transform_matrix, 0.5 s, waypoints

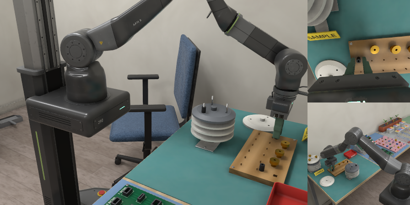R 709 142 37, 0 0 -100, -6 -100 0, 22. Base. Camera 745 -754 480, -44 81 -39, 88 47 0
matrix: 0.998 -0.062 -0.001 0.709 -0.062 -0.998 0.001 0.142 -0.001 -0.001 -1.000 0.037; gripper: 0.022
base: 0.000 0.000 0.000

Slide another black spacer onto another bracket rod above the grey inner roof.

matrix: 0.998 -0.062 -0.001 0.709 -0.062 -0.998 0.001 0.142 -0.001 -0.001 -1.000 0.045; gripper: 0.009
